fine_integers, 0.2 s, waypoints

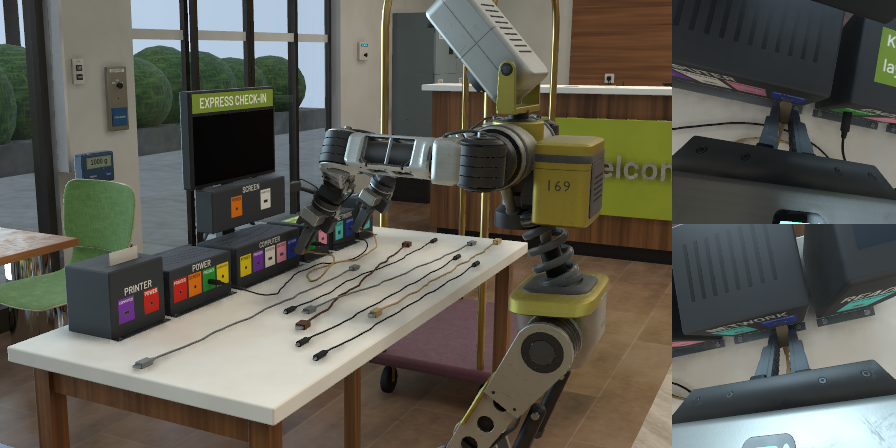R 565 -354 52, 50 -2 -86, -5 -100 0, 14. L 578 -55 52, 50 -2 -86, -4 -100 0, 14. Base. Camera -418 1743 523, 44 -88 -20, -89 -45 0
56493,-35410,5225,30228,-698,8168,1381,57822,-5490,5231,30231,-635,8153,1378,0,0,0

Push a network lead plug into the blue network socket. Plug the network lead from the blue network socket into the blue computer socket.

57483,-35522,5170,30198,-788,8113,30,58914,-5553,5175,30240,-535,8127,5,-18,0,2
